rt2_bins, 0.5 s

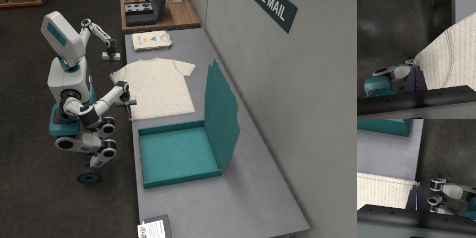R 372 -238 23, 1 0 -100, -100 2 -1, 4. L 268 266 25, -19 0 -98, 98 -3 -19, 3. Base. Camera 459 -1339 1181, 15 65 -75, 98 -21 1

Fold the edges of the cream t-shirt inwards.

0 119 129 128 128 128 128 255 119 128 128 128 130 128 255 128 128 128
